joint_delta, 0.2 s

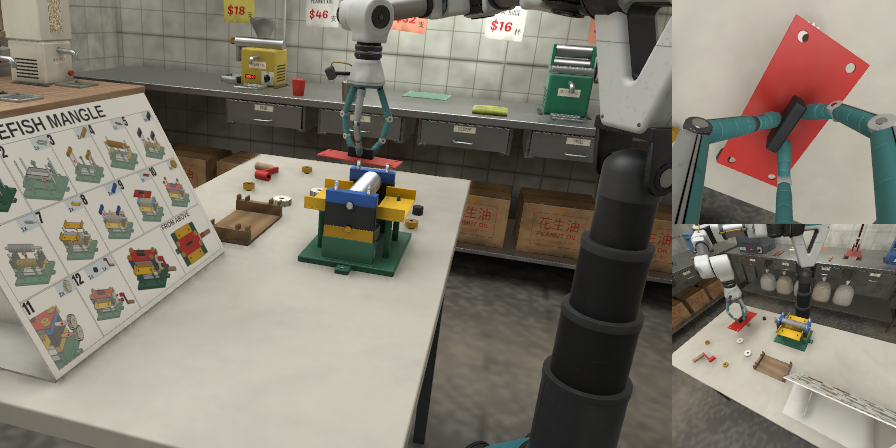R joints 100 101 -111 113 -97 81 -40, 313 -481 118, 0 0 -100, -60 -80 0, 26, tips 0 -9 199, 21 13 200, -22 13 201. Torso joints 454. Base. Camera 823 756 413, -33 -88 -34, -94 33 6

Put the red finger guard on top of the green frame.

R500425533544521530409485t500512495i498491499m501491499 B500500500
